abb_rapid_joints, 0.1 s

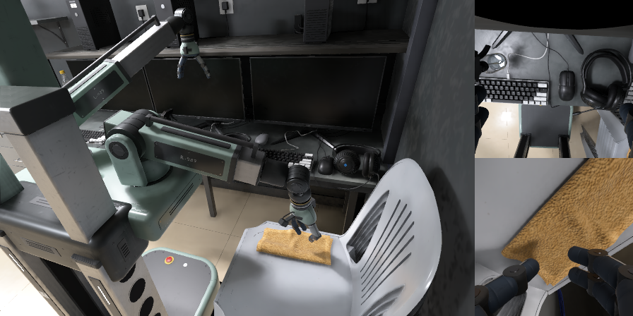R joints 83 75 45 8 -67 -136, 140 -644 750, 14 -12 -98, 63 78 0, 28, tips 0 -23 145, 12 22 147, -12 22 147. L joints -20 111 248 0 -111 110, 634 -44 1112, 0 0 -100, 0 -100 0, 126, tips 0 75 145, 12 -74 147, -12 -74 147. Torso joints 603. Camera -469 -697 1433, 77 34 -54, 34 -93 -9
T_ROB_R: MoveAbsJ [82.8,74.8,45.2,7.7,-67.3,-136.3], vmax, fine, tool0;
T_ROB_R: g_MoveTo 28.0;
T_ROB_R: Set_thumb [0.0,-23.1,145.3];
T_ROB_R: Set_index [11.5,22.0,146.9];
T_ROB_R: Set_middle [-11.5,21.9,146.6];
T_ROB_L: MoveAbsJ [-20.0,111.4,248.0,0.0,-111.3,110.1], vmax, fine, tool0;
T_ROB_L: g_MoveTo 126.1;
T_ROB_L: Set_thumb [0.0,75.2,145.4];
T_ROB_L: Set_index [11.5,-74.1,146.5];
T_ROB_L: Set_middle [-11.5,-74.1,146.5];
Set_torso [603.3];

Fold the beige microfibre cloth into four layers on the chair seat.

T_ROB_R: MoveAbsJ [87.7,74.1,52.2,12.6,-67.5,-152.8], vmax, fine, tool0;
T_ROB_R: g_MoveTo 27.9;
T_ROB_R: Set_index [11.5,21.9,147.0];
T_ROB_R: Set_middle [-11.5,21.9,146.7];
